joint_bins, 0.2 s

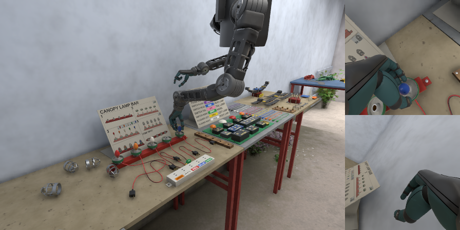R joints -59 23 7 134 -4 -2 22, 318 -273 327, 57 10 -81, 80 15 58, 16, tips 15 25 125, 15 69 126, 7 44 74, -10 40 66. L joints 12 11 -59 80 14 -60 8, 328 -21 83, -23 25 -94, -62 70 35, 36, tips 15 -21 124, 24 -72 125, 6 -72 125, -10 -40 66. Torso joints 671. Base. Camera 419 1184 588, -4 -95 -32, -100 5 -2

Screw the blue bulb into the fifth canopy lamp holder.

128 128 128 128 128 128 128 43 128 128 128 128 128 128 128 128 128 128 128 128 110 116 148 130 87 115 202 95 128 128 128 128 128 128 128 128 128 128 128 128 128 128 128 128
